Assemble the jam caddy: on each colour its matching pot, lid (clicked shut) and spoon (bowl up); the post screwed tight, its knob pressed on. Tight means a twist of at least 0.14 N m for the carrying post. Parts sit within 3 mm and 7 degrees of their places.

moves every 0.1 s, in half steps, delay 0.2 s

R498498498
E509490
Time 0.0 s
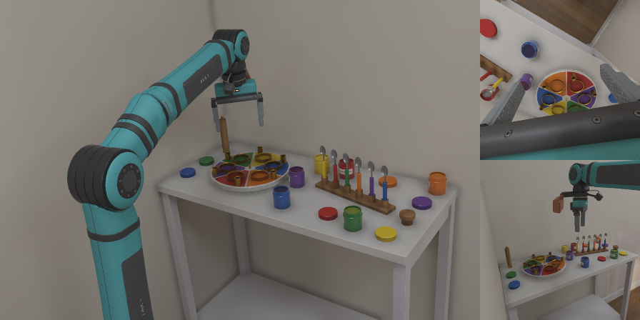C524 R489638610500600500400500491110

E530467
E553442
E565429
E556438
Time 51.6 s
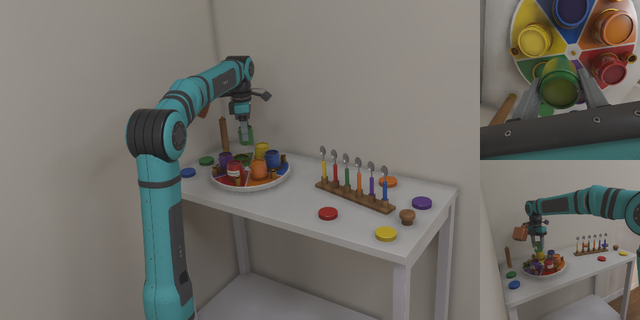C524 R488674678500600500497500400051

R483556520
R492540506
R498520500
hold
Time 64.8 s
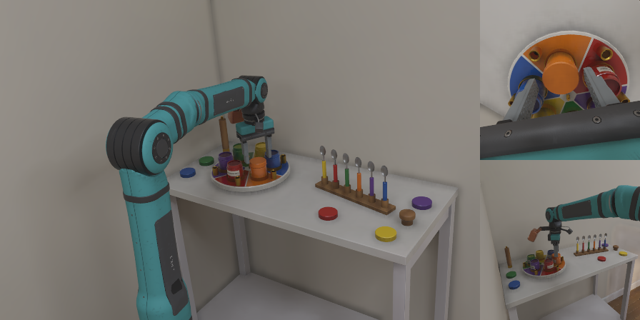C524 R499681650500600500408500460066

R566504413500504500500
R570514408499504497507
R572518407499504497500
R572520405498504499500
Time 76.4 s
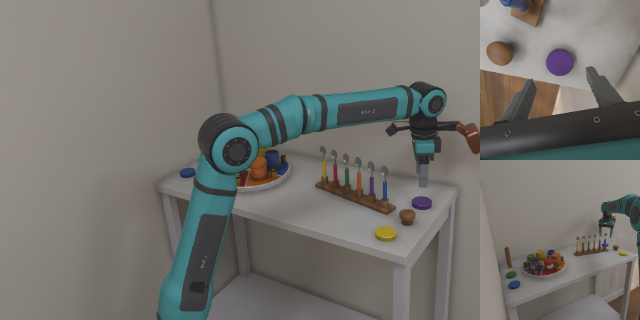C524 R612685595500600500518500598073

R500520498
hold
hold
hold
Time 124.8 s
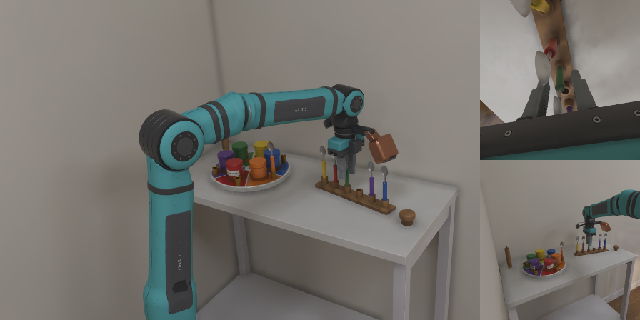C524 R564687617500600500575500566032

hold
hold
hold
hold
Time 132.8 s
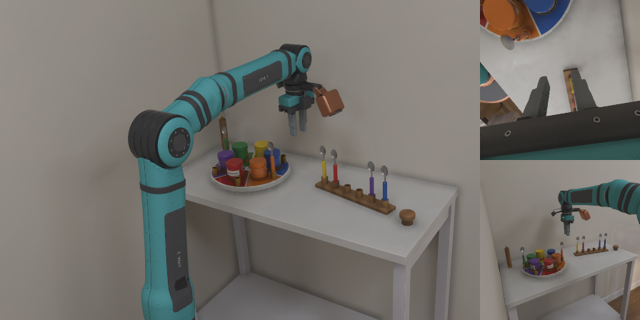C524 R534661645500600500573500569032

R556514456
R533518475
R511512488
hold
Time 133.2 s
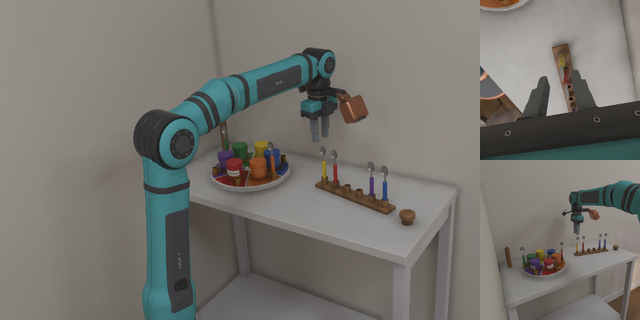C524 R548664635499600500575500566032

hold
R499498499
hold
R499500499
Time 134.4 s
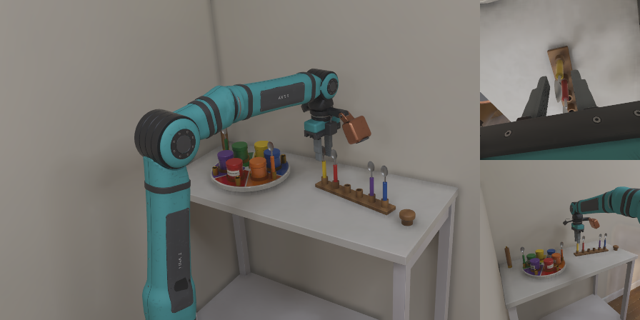C524 R549682635500600500575500566032

R497514497
R499504499
hold
R499496499500500500468
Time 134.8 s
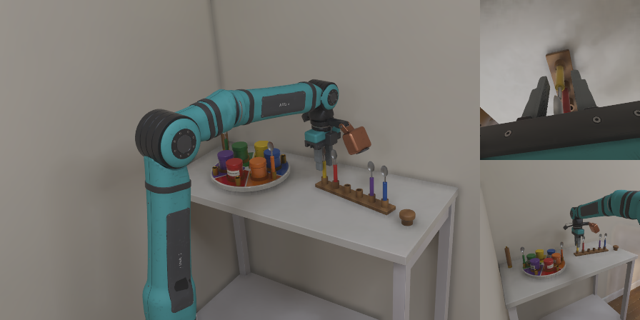C524 R549687634500600500575500566032

hold
hold
hold
hold
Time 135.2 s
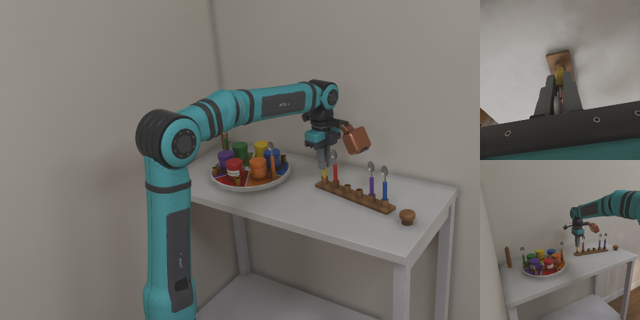C524 R549687634500600500575500566010

hold
R500484497
R500470497
R497452497
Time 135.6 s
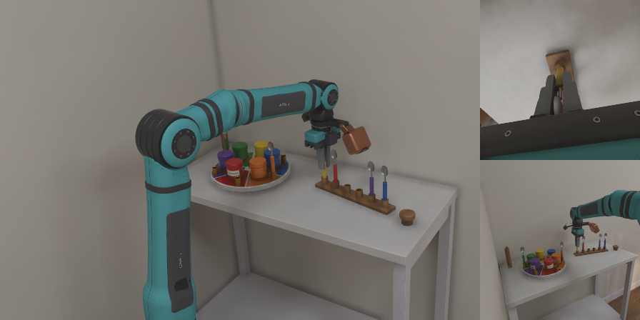C524 R549687634500600500575500566010

R493442502
R479436521
R462436546
R442448569500502500500
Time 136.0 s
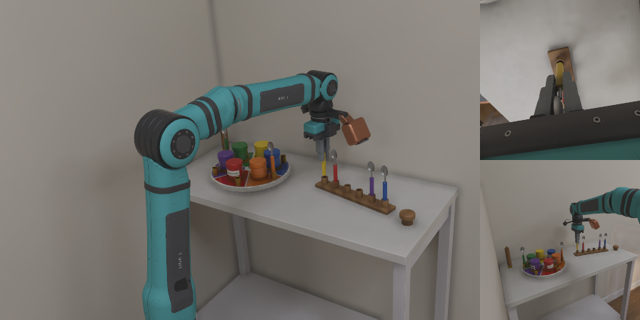C524 R548678635500600500575500566010

R430460585
R424468593
R420472595502502501500
R419472594
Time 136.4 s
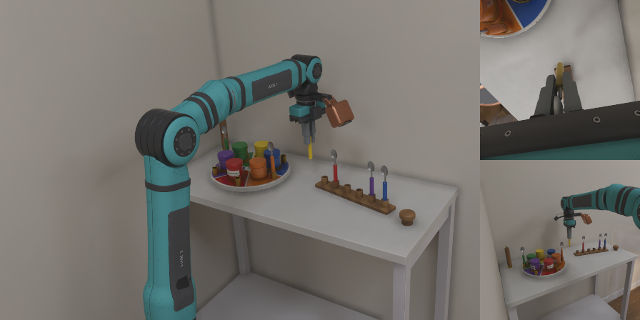C524 R538669648501600499576500566010

R421472595502502501500
R421472596502502501500
R421474596
R420478595502502501500
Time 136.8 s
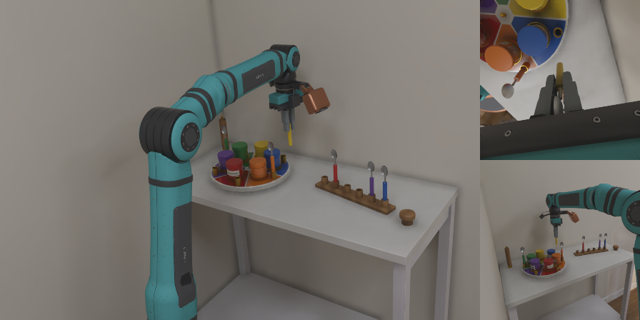C524 R522664669501600499577500564010

R421486595502502501500
R423508592502502501500
R429528587502502501500
R444554565
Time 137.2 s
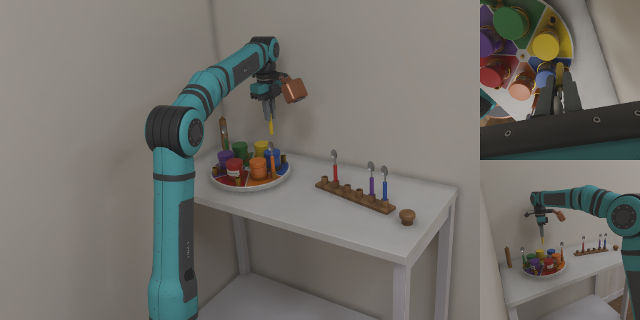C524 R507662687501600499577500563010

R463564542
R482558516
R492538504
R497518497
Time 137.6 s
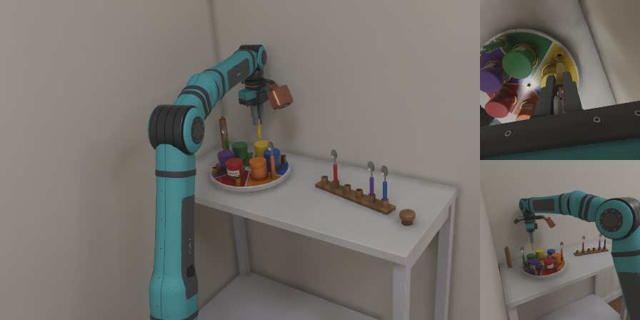C524 R500673696500600500578500563010

hold
hold
hold
R498504499
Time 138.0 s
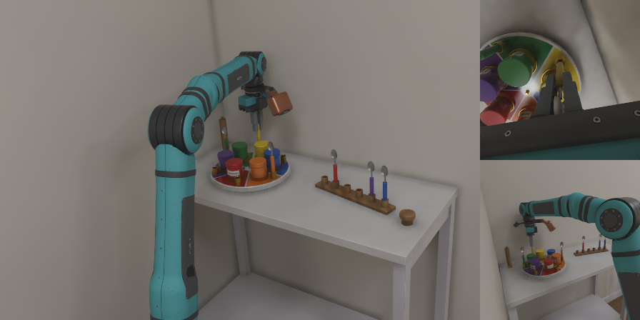C524 R499676696500600500578500563010

R498512499
R498516499
R498514499
R500518497
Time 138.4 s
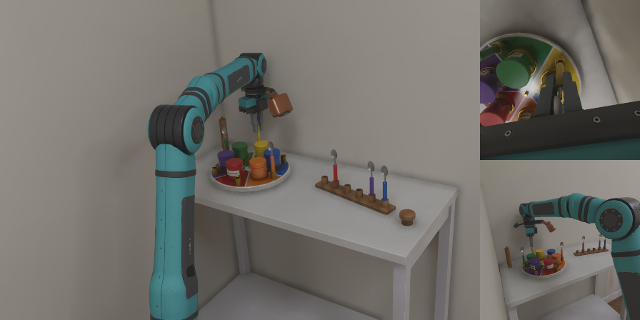C524 R500678697500600500578500563010

R498524496
R498530499
R498528499
R498518499
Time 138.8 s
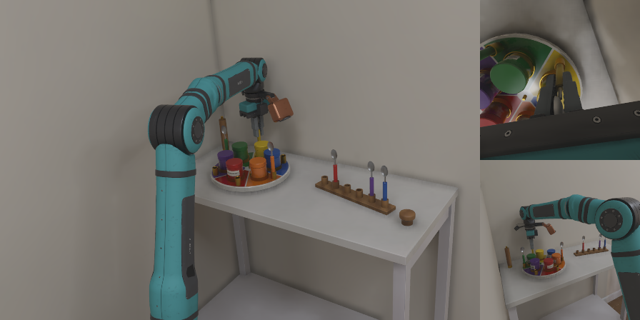C524 R500682696500600500578500563010

hold
hold
R498500499500500500518
hold
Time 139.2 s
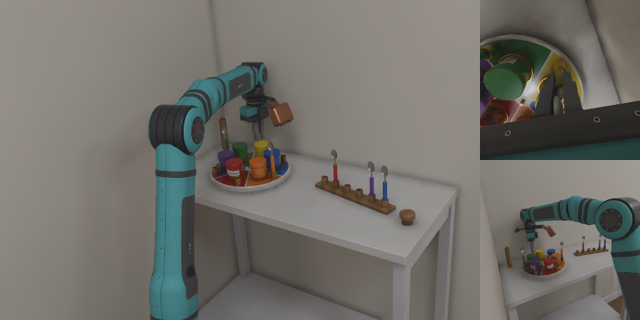C524 R500685697500600500578500563010

hold
hold
R498494496
R497482497
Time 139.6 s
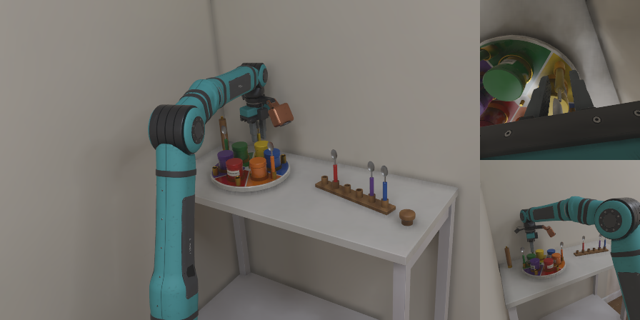C524 R500685697500600500578500563028

R497464497
R498434499
R500410497
R501400496
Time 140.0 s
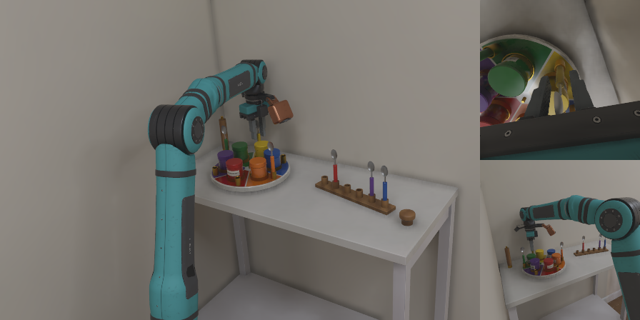C524 R499681697500600500578500563028

R504408488
R525430466
R546452440
R564472418
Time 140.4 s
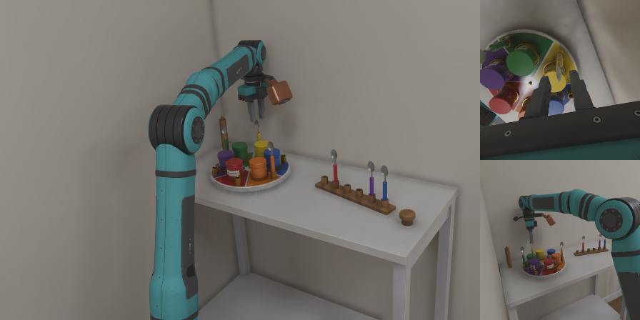C524 R500665695500600500578500563028

R573488407500500500504
R576496402
R579498402500498497500
R576498402
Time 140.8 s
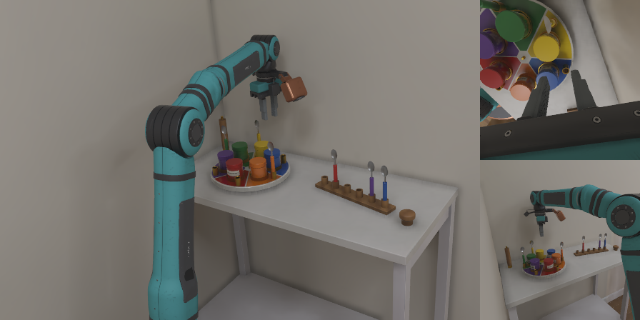C524 R514660678499600500578500563032

R577500403
R577500403500498500500
R579500402
R578498401498498499500
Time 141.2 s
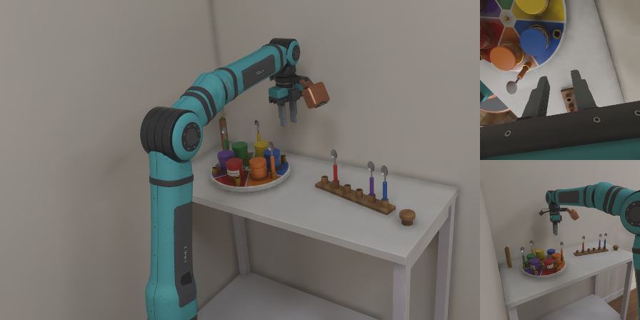C524 R529661661500600501577500564032

R578498401
R578500401
R579500401
R578498401498498499500
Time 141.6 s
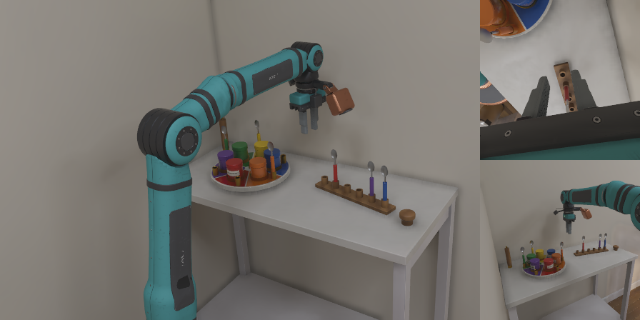C524 R544661643500600500576500565032

R577498403
R578500403
R577500402
R578500401500498500500
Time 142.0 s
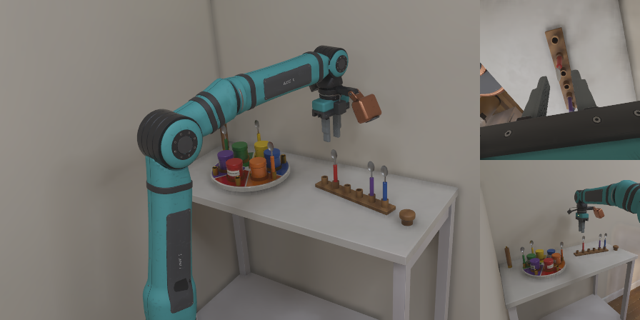C524 R559661625500600500576500565032

R578500404
R571504413
R558508428
R538514451
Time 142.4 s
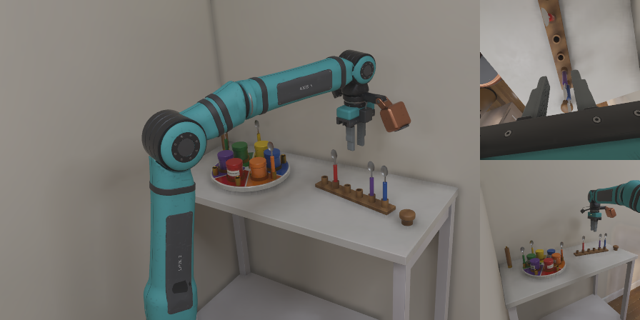C524 R573662607499600501575500566032

R521516470
R508512488500500497500
hold
R498498496
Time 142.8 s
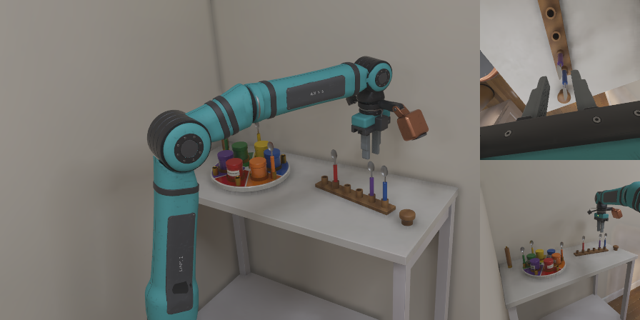C524 R579665601499600500575500566032

hold
hold
R499510499
R499528499
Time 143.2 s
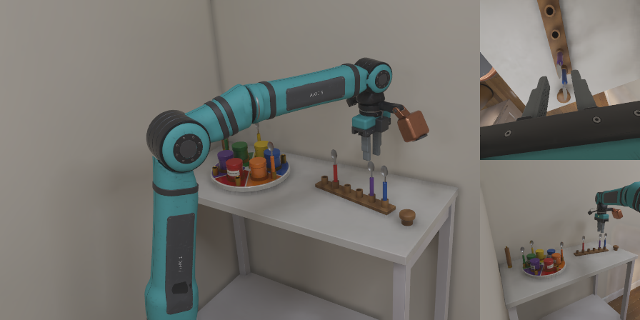C524 R579665600500600500575500566032

R499558499
R497578497
R497582497
R497572497
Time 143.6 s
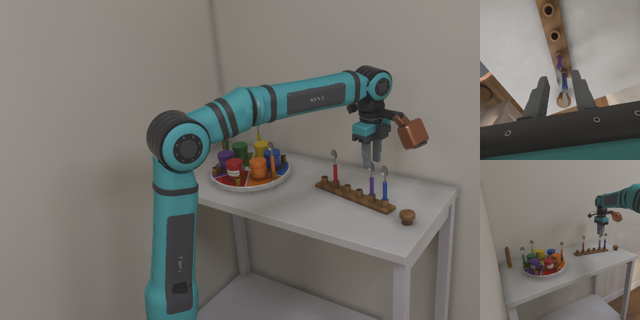C524 R579675600500600500575500566032

R499552499
R499534499
R500514497
hold
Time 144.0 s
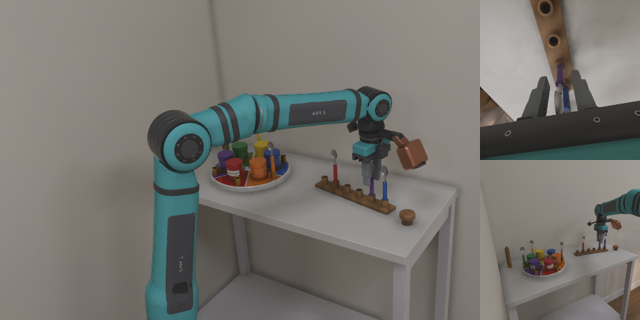C524 R579686601500600500575500566032

hold
R497498497500500500468
hold
hold
